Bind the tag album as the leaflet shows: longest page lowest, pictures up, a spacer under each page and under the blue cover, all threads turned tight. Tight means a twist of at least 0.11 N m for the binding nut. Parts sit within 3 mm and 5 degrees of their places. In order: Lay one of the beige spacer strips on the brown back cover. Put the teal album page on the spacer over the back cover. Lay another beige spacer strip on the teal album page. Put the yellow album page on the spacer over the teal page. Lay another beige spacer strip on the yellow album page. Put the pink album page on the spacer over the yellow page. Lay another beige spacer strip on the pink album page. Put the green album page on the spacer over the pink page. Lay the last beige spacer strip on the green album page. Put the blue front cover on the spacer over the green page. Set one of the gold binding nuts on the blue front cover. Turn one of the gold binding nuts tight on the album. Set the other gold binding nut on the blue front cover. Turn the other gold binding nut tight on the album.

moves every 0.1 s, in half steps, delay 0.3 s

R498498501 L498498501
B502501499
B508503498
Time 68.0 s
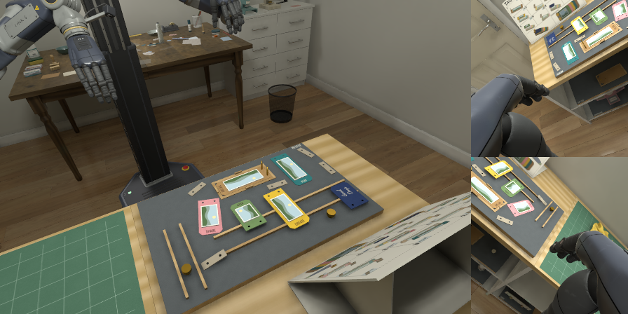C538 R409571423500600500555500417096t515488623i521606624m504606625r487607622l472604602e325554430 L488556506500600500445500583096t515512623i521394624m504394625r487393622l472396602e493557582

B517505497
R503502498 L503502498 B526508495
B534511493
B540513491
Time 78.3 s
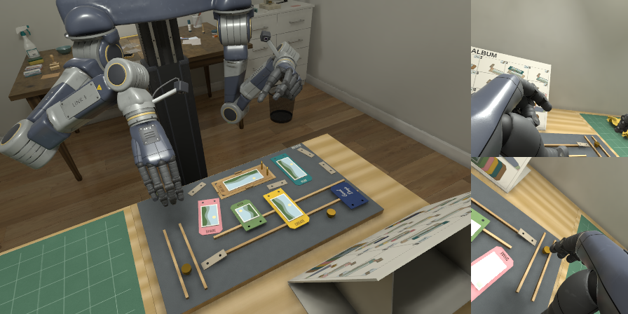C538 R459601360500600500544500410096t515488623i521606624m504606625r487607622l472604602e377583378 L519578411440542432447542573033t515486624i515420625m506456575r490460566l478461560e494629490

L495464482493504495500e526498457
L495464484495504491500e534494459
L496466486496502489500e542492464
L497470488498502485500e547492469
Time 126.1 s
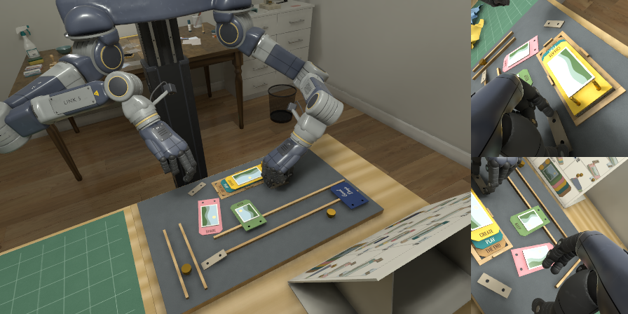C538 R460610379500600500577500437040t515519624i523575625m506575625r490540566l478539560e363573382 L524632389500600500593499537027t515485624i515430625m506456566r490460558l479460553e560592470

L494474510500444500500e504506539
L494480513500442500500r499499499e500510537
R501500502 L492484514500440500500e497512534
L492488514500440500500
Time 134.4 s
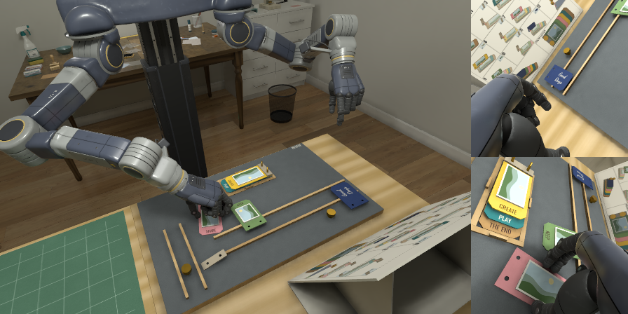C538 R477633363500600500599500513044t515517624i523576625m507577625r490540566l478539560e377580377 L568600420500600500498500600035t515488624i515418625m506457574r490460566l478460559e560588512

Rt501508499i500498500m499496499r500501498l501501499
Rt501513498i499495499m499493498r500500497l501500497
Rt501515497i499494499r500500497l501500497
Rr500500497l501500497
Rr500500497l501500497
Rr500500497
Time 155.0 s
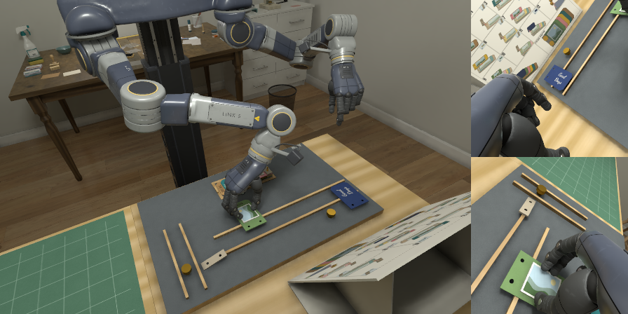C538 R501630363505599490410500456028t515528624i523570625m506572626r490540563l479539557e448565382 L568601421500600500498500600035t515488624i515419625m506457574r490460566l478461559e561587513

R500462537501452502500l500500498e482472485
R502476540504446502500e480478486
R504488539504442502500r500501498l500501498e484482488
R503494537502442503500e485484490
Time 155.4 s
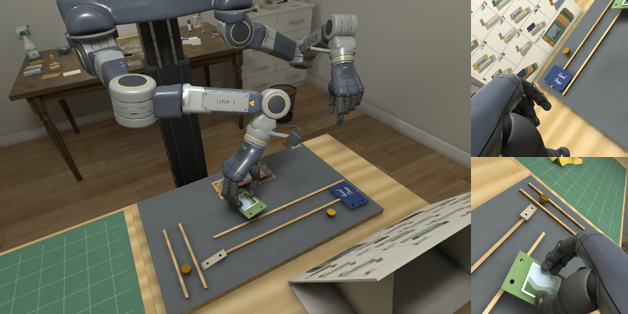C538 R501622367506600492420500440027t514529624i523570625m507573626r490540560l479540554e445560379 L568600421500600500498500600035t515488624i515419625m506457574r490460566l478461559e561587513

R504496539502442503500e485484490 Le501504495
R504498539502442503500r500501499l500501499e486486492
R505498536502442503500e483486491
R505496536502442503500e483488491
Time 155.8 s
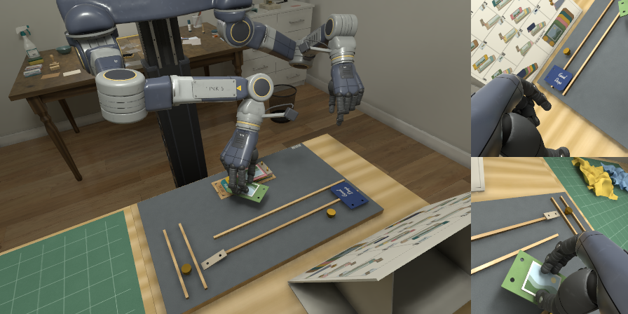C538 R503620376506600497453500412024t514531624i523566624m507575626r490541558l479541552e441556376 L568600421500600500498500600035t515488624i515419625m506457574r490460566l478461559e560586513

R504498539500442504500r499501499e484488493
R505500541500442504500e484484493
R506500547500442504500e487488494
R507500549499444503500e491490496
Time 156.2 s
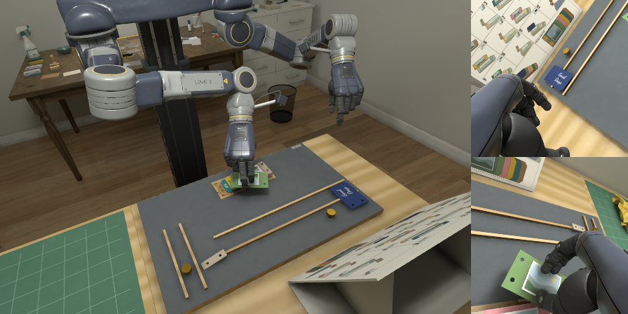C538 R504619384503600500496500400024t514531624i523566624m507575626r490541557l478541551e437553374 L568600421500600500498500600035t515488624i515419625m506457574r490460566l478461559e560587513

R504508544501460502500e497500499
R504510535500478500500e506504503
R502504520500490500500
R500500507
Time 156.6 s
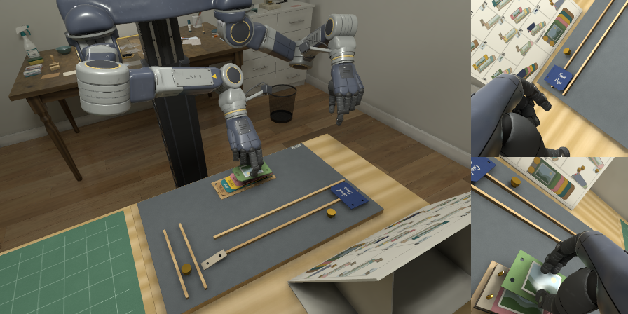C538 R506620394499600500538500407024t514531624i523566624m507575626r490542556l478541551e435550373 L568601421500600500498500600035t515488624i515419625m506457574r490460566l478461559e560587513

R497500502
hold
R497500502501500497500
R494502506498504492500
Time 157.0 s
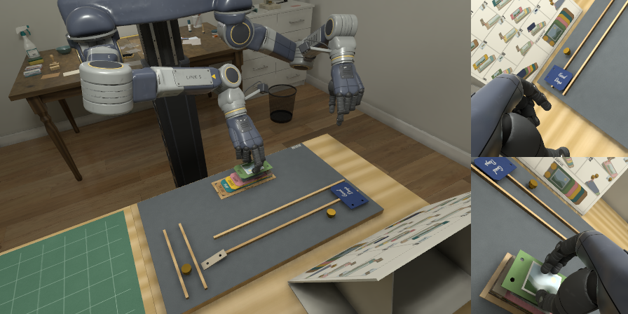C538 R507621398499600500544500410024t514531624i523566624m507575626r490542556l478541551e436550374 L568600421500600500498500600035t515488624i515419625m506457574r490460566l478461559e561587513

R493504508496506489500
R495504507498504492500
R498506504
R498508501
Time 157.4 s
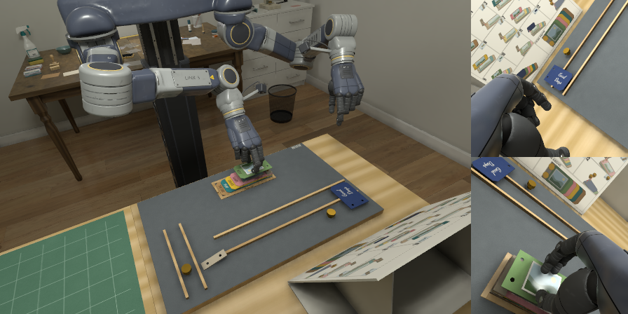C538 R506622398503600499542498409024t514531624i523566624m507575626r490542556l478541551e436551374 L568600421500600500498500600035t515488624i515419625m506457574r490460566l478461559e561587513

R498510501
R497512502
R497514502
R498510501
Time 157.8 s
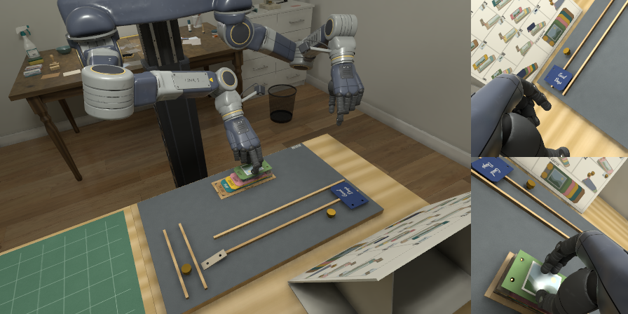C538 R506623399505600498541497409024t514531624i523566624m507575626r490542556l478541551e436552374 L568600421500600500498500600035t515488624i515419625m506457574r490460566l478461559e561587513

R498504501
hold
hold
R498500501m499490497r500501499
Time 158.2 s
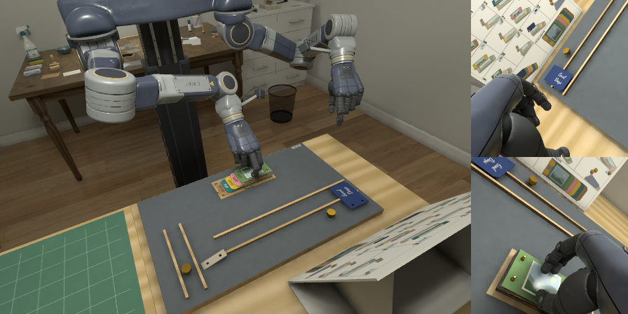C538 R506626399505600498541497409024t515531624i523566624m507575626r490542556l478541551e437554374 L568600421500600500498500600035t515488624i515419625m506457574r490460566l478461559e561587513

Rt501506498i500502501m499492498r500500501l500500501
Rt501496500i501506501m500496499r500499504l501498503
R497498499t500489500i501508501m500499499r500499506l501498507
R497494499t500489500m500501499r500499505
R497490502r500500502
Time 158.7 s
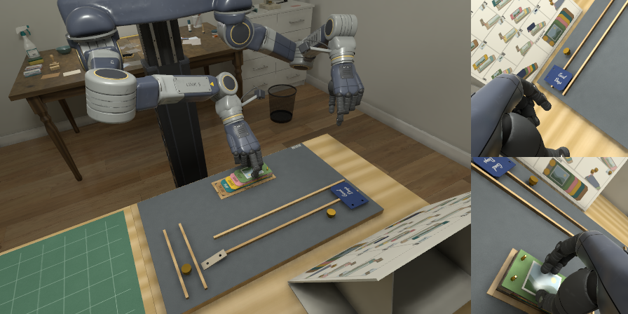C538 R506626399505600498541497409025t515531624i523566624m506575626r490542556l478541551e437554374 L568600421500600500498500600035t515488624i515419625m506457574r490460566l478461559e561587513

R497482502m500501500r500500502l500500502
R498474501r500500502e501484502
R497470499r500500502e497478499
R497472502r500500502e497480499
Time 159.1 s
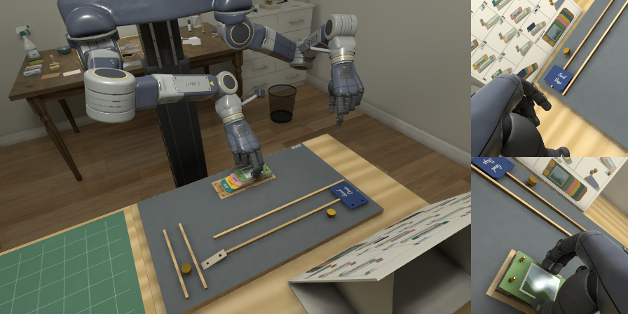C538 R506625399505600498541497409039t515520624i524574625m506575625r490541563l479539558e436554374 L568600421500600500498500600035t515488624i515419625m506457574r490460566l478461559e561587513

R497482502e501488502
Rr500499501
hold
hold
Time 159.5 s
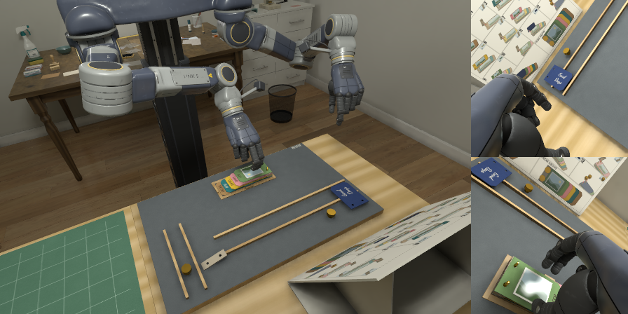C538 R506620399505600498541496409040t515519624i524574625m506575625r490541565l478539559e436550374 L568600421500600500498500600035t515488624i515419625m506457574r490460566l478461559e561587513

Rt500499501i500502501m500499500
R497498499t500493502i498510502m499491497
Rt500482502i495520501m499476479
Rt500475499i493524498m500471459
Rt500478497i494520496m500481460
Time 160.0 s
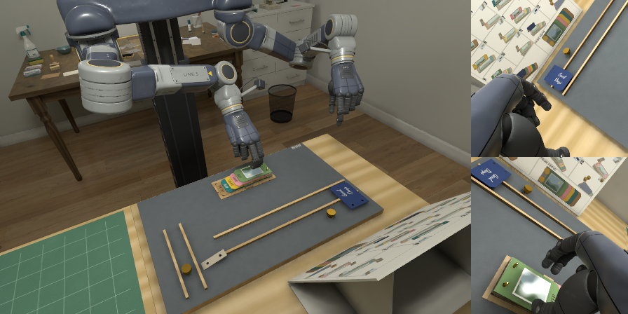C538 R506619399505600498541496409042t515518625i524576626m506574625r490540566l478539559e436549374 L568600421500600500498500600035t515488624i515419625m506457574r490460566l478461559e561587513

Rm501495474
Rm501500489
Rm500500495
hold
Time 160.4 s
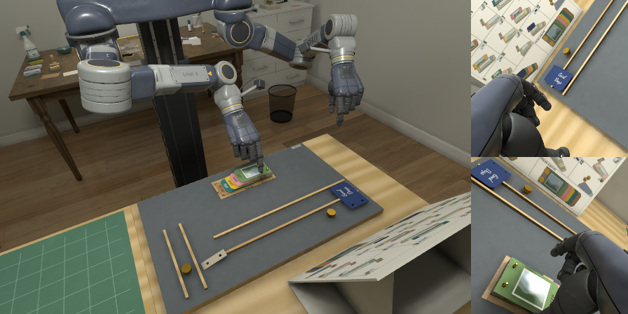C538 R506619399505600498541497409067t515491624i516603624m506544582r490540566l478539559e436549374 L568600421500600500498500600035t515488624i515419625m506457574r490460566l478461559e561587513

hold
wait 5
R492502482t500506501i499487502
R483504459501500497500t500511501i499482497
R473508437502498496500t500514500i499484495
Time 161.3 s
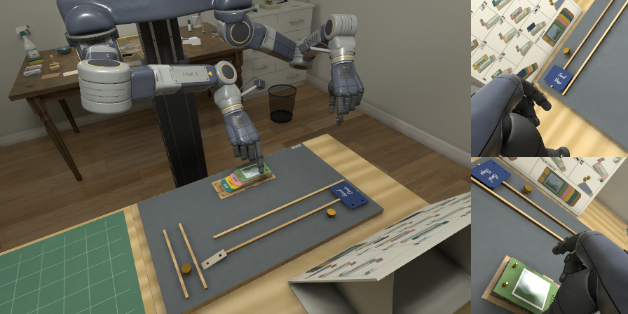C538 R506619399505600498541497409071t515488623i516606624m506544574r490540566l478539559e436549374 L568600421500600500498500600035t515488624i515419625m506457574r490460566l478461559e561587513

R467510422t500511497i500487486
R465510412502496496500t500511491i501489486e414496478
R464512410504496495500t501512484i502490490e412494484
R464512410504496495500t501509486i502491496e418496490
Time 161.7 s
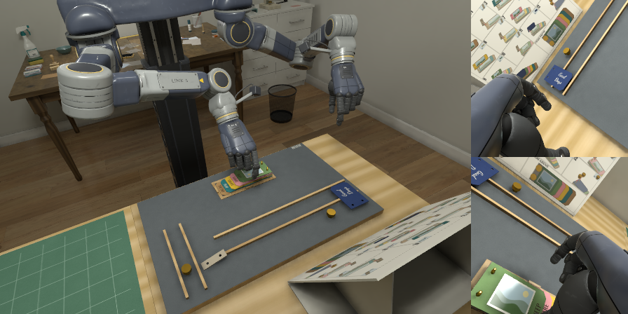C538 R502620388506600499542497409048t515502624i515586620m506544574r490540566l478539559e427550370 L568600421500600500498500600035t515488624i515419625m506457574r490460566l478461559e561587513

R466510409503496494500t501511491i501494499
R463510408503496494500t500505499i500499500
R463512408504496495500t500502499i500497499m500500499r500500499
R466512409502496496500t500503499i500498500m501500500r500500501e452500505
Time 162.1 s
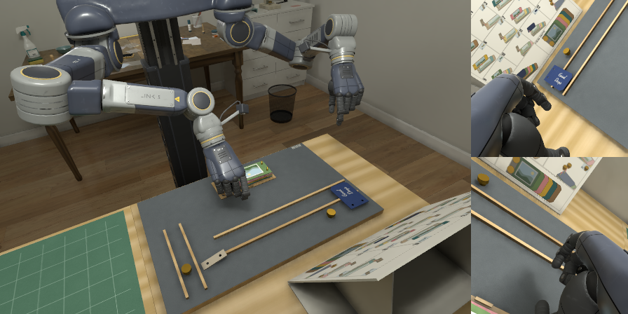C538 R495623368509600503545498411027t516516608i517572608m506544574r490540566l478539559e409549367 L568600421500600500498500600035t515488624i515419625m506457574r490460566l478461559e560587513

R466510409502496496500e459498505
R466508413502496496500t501503499m500500501e468506505
R469510421502498496500t500501500i500498500r500500499e479508503
R474512439t501503499i501496498m500500498r500500498l500500499e489510502
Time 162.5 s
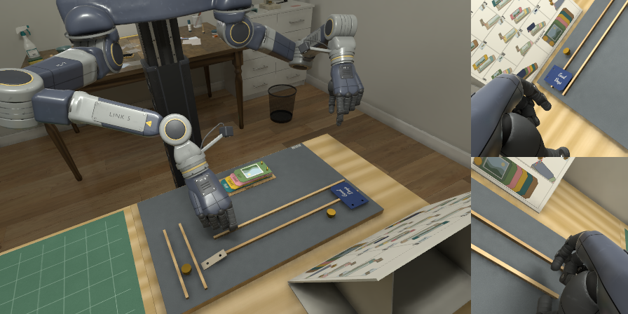C538 R488626348512599506548499412020t516521607i517569607m506544574r490540566l478539559e395550367 L568601421500600500498500600035t515488624i515419625m506457574r490460566l478461559e560587513

R482510457t500501500i500499500m500500499r500500499l501500500e494508501
R491506480499500498500t500501500i499502500m500500501e500506500
Ri499503501m500500501r500500501l500500501
hold
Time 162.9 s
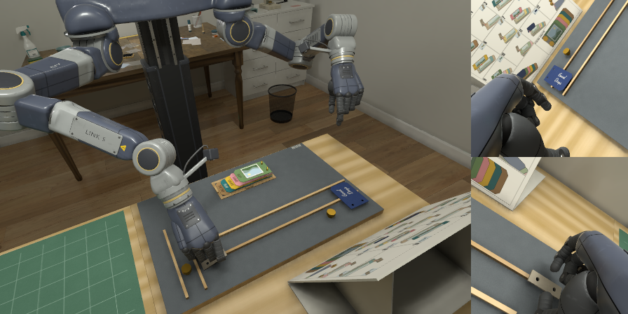C538 R482629332513599508549500413015t517524606i518566607m506544573r490540565l478539559e389551368 L568600420500600500498500600035t515488624i515419625m506457574r490460566l478461559e560587513

hold
hold
hold
hold
R499500503
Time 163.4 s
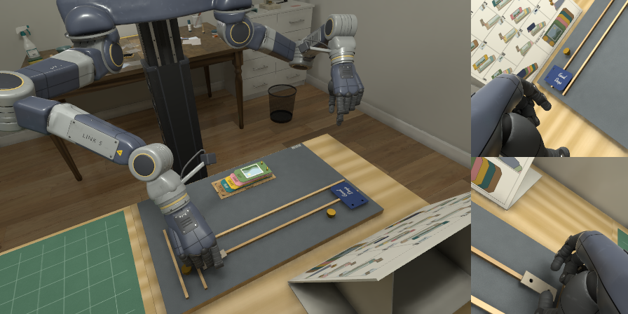C538 R482629331514599507549500413016t517525606i517569608m506544574r490540566l478539560e389551368 L568600421500600500498500600035t515488624i515419625m506457574r490460566l478461559e561587513

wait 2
R498498501
hold
R498504501
R499514503
R500520504
R499520503
R501518502
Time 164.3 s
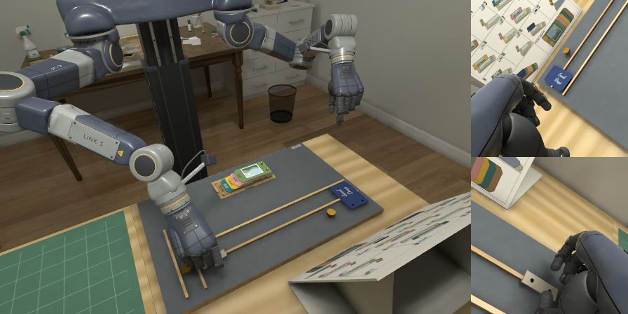C538 R482630331514599507549500413016t517525606i517569608m506544574r490540566l478539560e389552368 L568600421500600500498500600035t515488624i515419625m506457574r490460566l478461559e561587513

R501514502
R498510501
R498506501
hold
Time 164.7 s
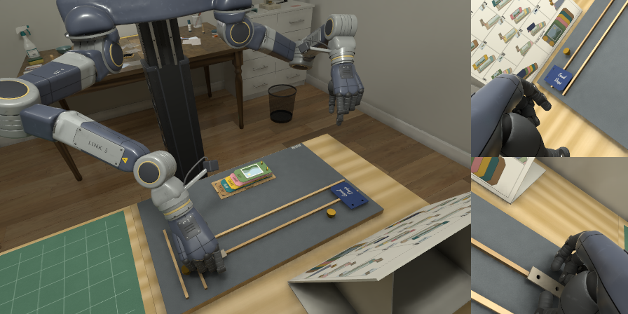C538 R482635331514599508549500413016t517525606i517569608m506544574r490540566l478539560e390555368 L568600420500600500498500600035t515488624i515419625m506457574r490460566l478461559e561587513

R499500503
hold
hold
hold
Rt501505500i501495500
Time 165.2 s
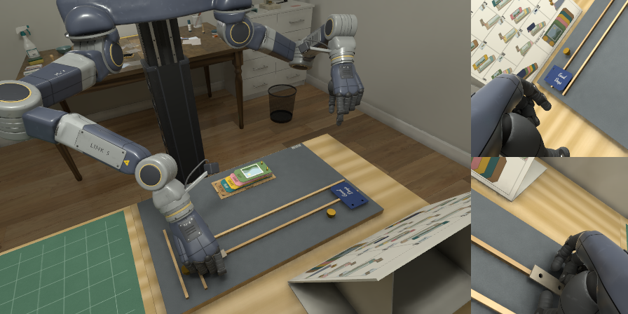C538 R482636331514599507549500413016t517525606i517569608m506544574r490540566l478539560e390556368 L568600421500600500498500600035t515488624i515419625m506457574r490460566l478461559e561587513

hold
Ri501495500
Ri500495500
Rt500501500i500495500
Rt500502500i501495500
Rt500503500i501495500
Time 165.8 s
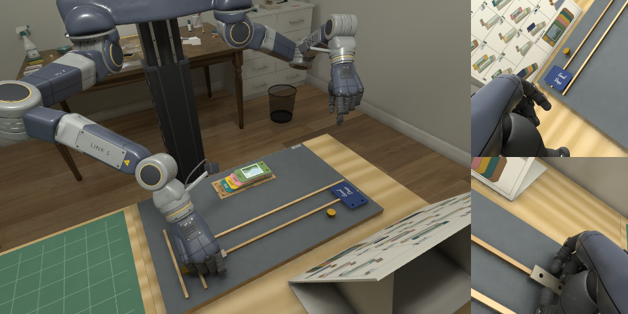C538 R482636331514599507549500413009t518529606i518564608m506544574r490540566l478539560e390556368 L568600421500600500498500600035t515488624i515419625m506457574r490460566l478461559e561587513

Rt500501500i500499500
R498500501t500502499i500498498m500500499r500500499l501500499
Rt500503498i500496497m500500497r500500497l501500497
hold
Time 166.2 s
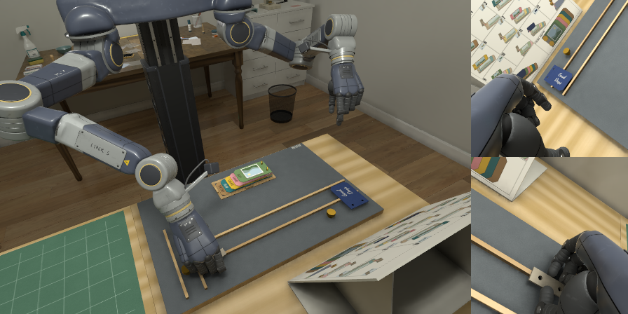C538 R482636331514599507549500413006t518531607i519560608m506544574r490540566l478539560e390556368 L568600421500600500498500600035t515488624i515419625m506457574r490460566l478461559e561587513

Rt500504498i501494498m500500497r500500497l501500497
Rm500500497r500500497l500500498
Rm500500497r500500497l500500498
Rm500500497r500500497l500500498
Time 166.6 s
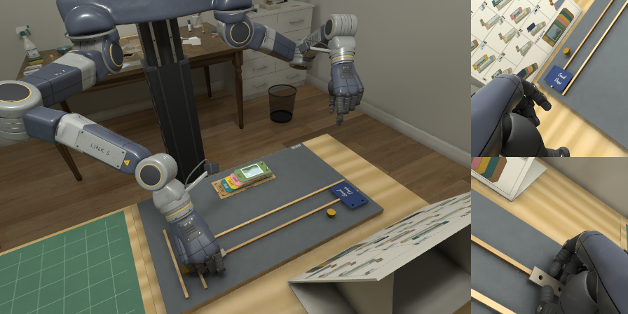C538 R482636331514599507549500413005t518531607i518560608m506544572r490540564l479539557e390556368 L568600421500600500498500600035t515488624i515419625m506457574r490460566l478461559e561587513

R497492502
R497478502m500500497r500501498l500501498
R499462510498494501500e496470500 Le501500497
R504450528498486501500e498460501
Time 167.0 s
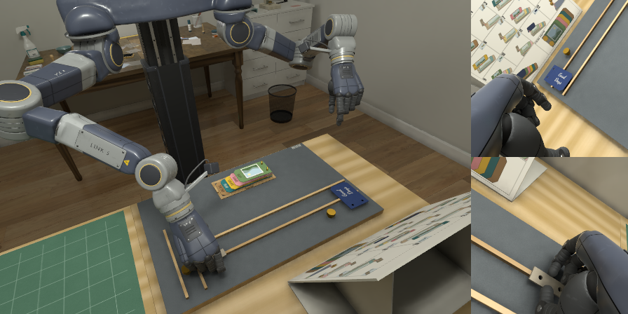C538 R482636331514599507549500413005t518532607i518560609m507544568r490540561l479539555e390556368 L568600421500600500498500600035t515488624i515419625m506457574r490460566l478461559e561587513

R517454550499474503500m500501499r500501499l500501499
R530470573498460504500
R540486585498450504500e517490497
R542496589497444502500r500501499e523494496
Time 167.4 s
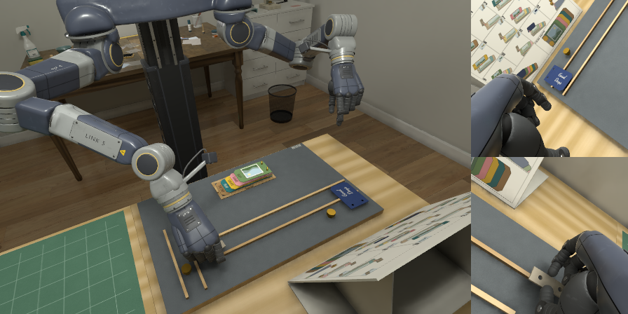C538 R483629334513599507553499415005t518531607i518560609m507544565r490540558l478540553e389550368 L568600420500600500498500600035t515488624i515419625m506457574r490460566l478461559e561587513

R539498588495442503500e528500496
R537500585495442503500e528508496
R536498583497442502500e528516496
R535498581496444500500e535520496
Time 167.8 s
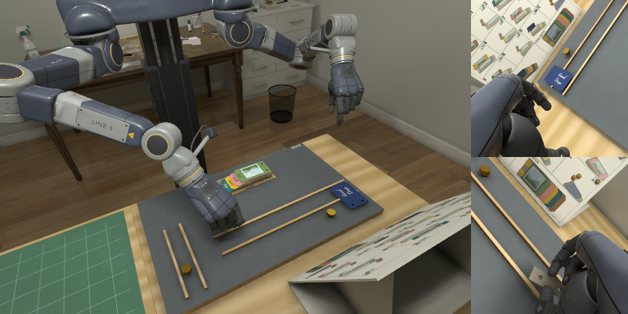C538 R491625351507599509579499439005t518531607i518560609m507545564r490541558l478541552e392547368 L568600421500600500498500600035t515488624i515419625m506457574r490460566l478461559e560587513

R535498581494444501500
R536498583494442501500
R538500586495442499500
R540500590495444499500e554528501
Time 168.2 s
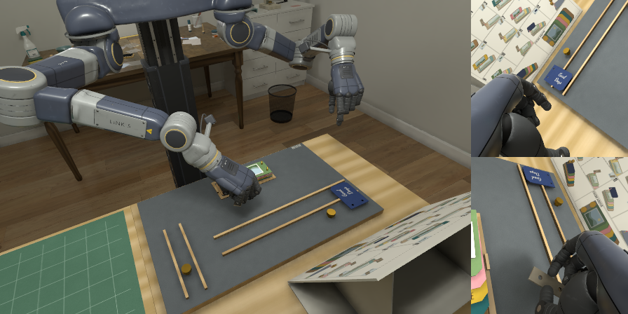C538 R499625369502600507598500478005t518531607i518560609m507545564r490542557l478541552e398549367 L568600421500600500498500600035t515488624i515419625m506457574r490460566l478461559e561587513

R538500586495450499500e560518505
R534500580496458498500
R525504564497472499500
R516510544499484498500
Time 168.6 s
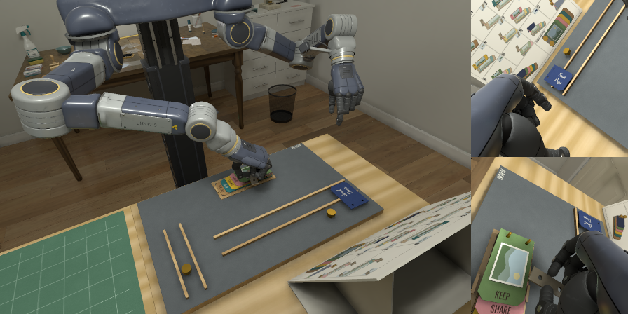C538 R508625388499600502598500522005t518531607i518560609m507545564r490542557l478541552e409555367 L568600421500600500498500600035t515488624i515419625m506457574r490460566l478461559e561587513

R508508526
R502504511
R498500504500500500500
hold
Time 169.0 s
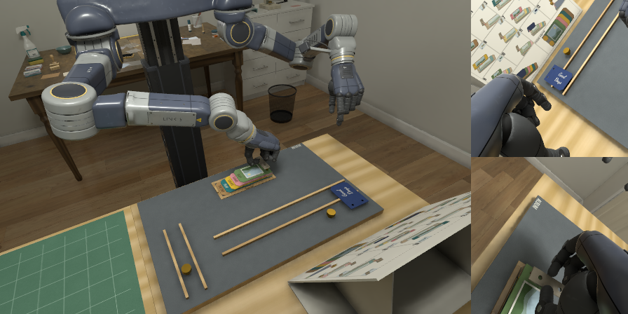C538 R514626401500600500590500543005t518531607i518560609m507545564r490542557l478541552e419559368 L568601421500600500498500600035t515488624i515419625m506457574r490460566l478461559e561587513

hold
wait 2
R497498499
hold
hold
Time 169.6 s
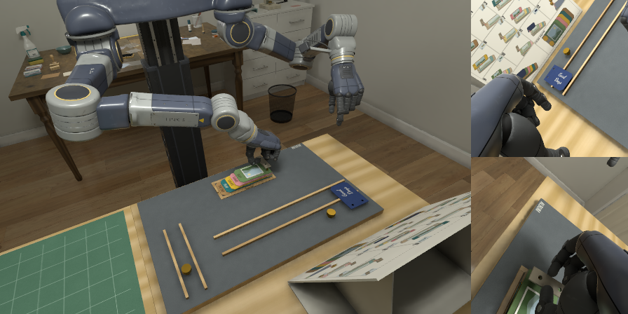C538 R515627403500600500590500544005t518531607i518560609m507545564r490542557l478541552e420559368 L568600421500600500498500600035t515488624i515419625m506457574r490460566l478461559e561587513

hold
R503502501501500502500
R505504501502502503500
R503504501502502503500
R500506500
R498508501
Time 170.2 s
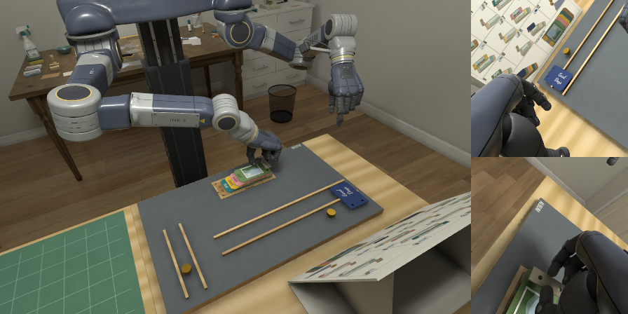C538 R515627403500600500590500544005t518531607i518560609m507545564r490542557l478541552e420560369 L568600421500600500498500600035t515488624i515419625m506457574r490460566l478461559e561587513

R498508501
R498510501
R498510501
R497506502
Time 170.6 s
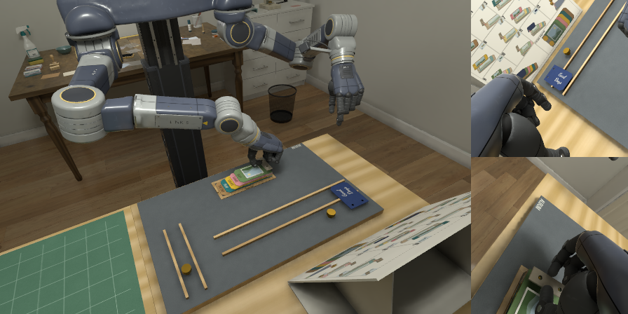C538 R516629403498600501590501543005t518531607i518560609m507545564r490542557l478541552e421561369 L568600421500600500498500600035t515488624i515419625m506457574r490460566l478461559e561587513

hold
hold
hold
Lt500501500i500499500
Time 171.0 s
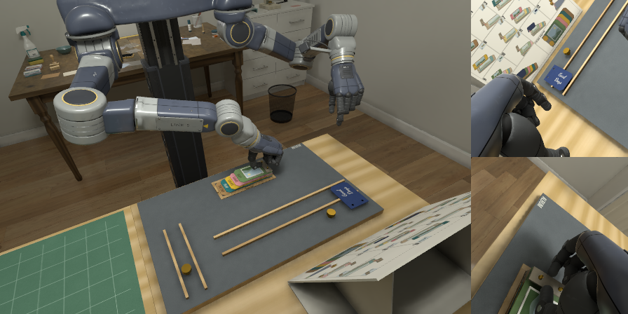C538 R516631403498600501590501543005t518531607i518560609m507545564r490542557l478541552e422562369 L568600421500600500498500600035t515488624i515419625m506457574r490460566l478461559e561587513

Lt500506501i502493501m499499511
Lt500514501i505484501m498485535
Lt500520499i505483500m499463546
Lt500517498i506485498m501443536
Li504491498m502458516
Lt500504499m501474502
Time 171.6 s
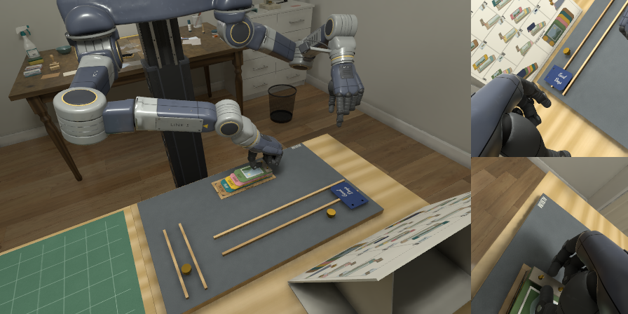C538 R516631403498600501590501543005t518531607i518560609m507545564r490542557l478541552e421562369 L568600421500600500498500600047t515495625i517410626m505455590r490460566l478461559e561587513

Lm500489499
hold
R497498499t500502499i501497499 L497504490500506500500t500492501i500508501m500509499
Rt499500500i500499500e500498500 L497512474500516500500t500489501i500512501
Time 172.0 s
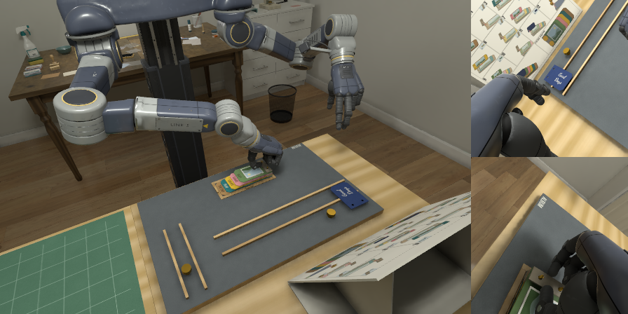C538 R516631403498600501590501543005t518531607i518560609m507545564r490542557l478541552e421562369 L568600421500600500498500600096t515511623i523395624m506402627r490460566l478461559e561587513

R498496501t500498500i500502500 L496522456500528500500t500487501i500513501m500512500
R498496501t500497500i499503500 L495530443500542500500t500496500i501501500m500501500
R498496501t500495500i499507500m500500501r500500501l500500501 L495534438500552500500t500494500i500501500m500504500r500500499l501500499
R497496499t500495500i499508499m500499505r500498503l500500503 L496532440500554500500t500497500i500502500m500504500r500500501l501500500
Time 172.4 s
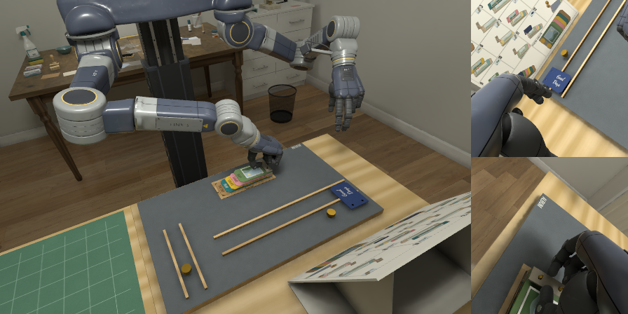C538 R516630403498600501590501543005t518532607i518560609m507545564r490542557l478541552e421562369 L568602418500600500504500600087t515505624i523403626m506403625r490460566l478461559e561587511

R497490502m500500506r500499506 L496530445499554498500t500496500m500505500
R497478502i500502499m500500506r500499505l501498505 L496530445497554499500i500504500m500503500r500500501
R486468496500504500500m500500505r500500504e485478495 L496530445497554499500e511476415
R467460487500512500500e465466490 L495530443499554498500t500496500i501500500m500502500r500500499
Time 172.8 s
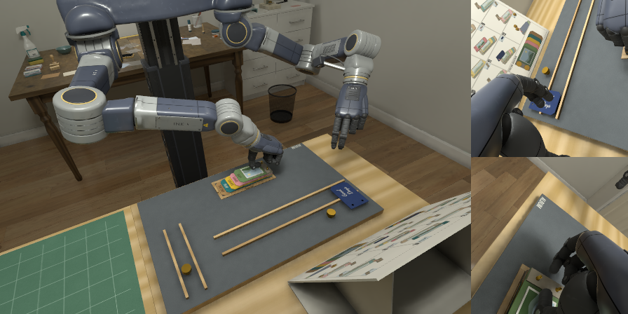C538 R516630403498600501590501543014t518526607i517566609m507544566r490541558l478541553e421561369 L568609405499600501539499592074t515497624i523407626m506409625r490460566l479461559e565586497

R443458477499524498500t499500499r500500502l500500502e436450488 L496532440499554498500t500499500i500501500m500501500
R426458468499538498500r500500502e419436491 L494536437499552498500t500497500m500502500
R417462464500548500500e414432499 L494534446499540498500t500501500m500499500
R417464467500552500500m500500501e417430508 L497528463499524498500
